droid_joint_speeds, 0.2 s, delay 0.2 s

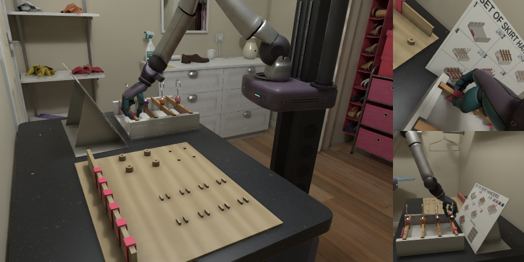R joints 18 51 -12 98 94 28 -121, 575 -174 828, 1 -2 -100, 98 20 0, 14, tips 15 32 124, 24 61 125, 6 61 126, -11 43 56, -22 42 51. Torso joints 692. Base. Camera 649 987 1223, -27 -89 -37, -96 27 3

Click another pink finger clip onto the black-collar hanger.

[-0.05, -0.01, -0.07, 0.01, 0.00, 0.04, 0.03, 1.00, 0.000, 0.000, 0.000, 0.000, 0.000, 0.000, 0.000, 0.000, 0.000, 0.000, 0.000, 0.000, 0.000, 0.000, 0.000, -0.003, 0.000, 0.000, 0.00]
